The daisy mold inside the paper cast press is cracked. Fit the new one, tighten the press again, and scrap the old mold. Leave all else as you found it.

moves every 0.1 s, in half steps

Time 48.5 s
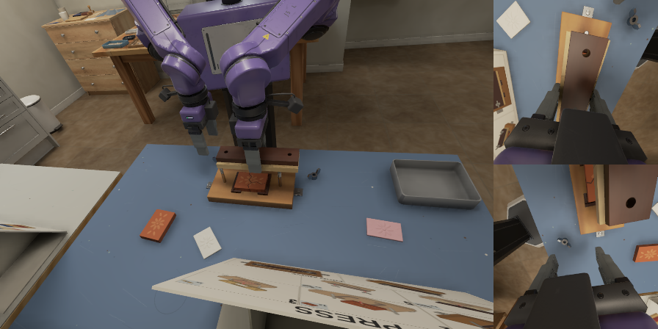C544 R460605378500600500479500402074e417498432 L493602354500600500522500598057e549520410

R594502415 L609498476
R593502417 L617498473
R591502418 L619500473e575510513
R585502421 L621500472e572514514
R569500437 L619500473e568516515
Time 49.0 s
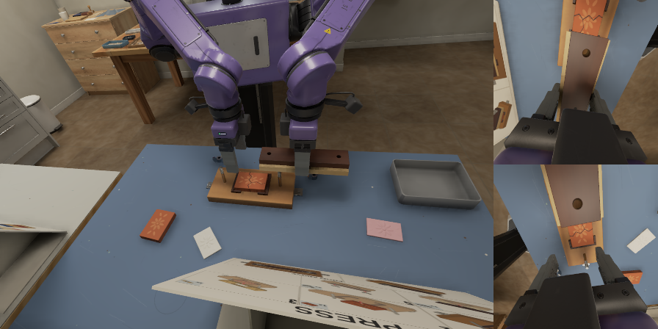C544 R480605360500600501479501402074e432510419 L520602348500600500522500598057e565521413

R551500453 L612498475e559516515
R529500473 L589498480
L567498488
L536498494
L514498497
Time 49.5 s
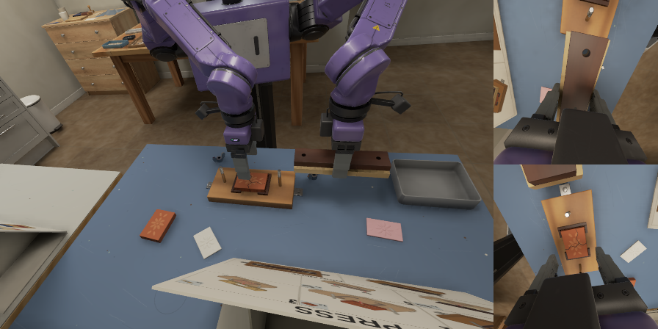C544 R485606356500600500479500402074e437515415 L536602345500600500522500598057e574524416

L503498499
R500498500
hold
R500502500
R500518500
R499540502
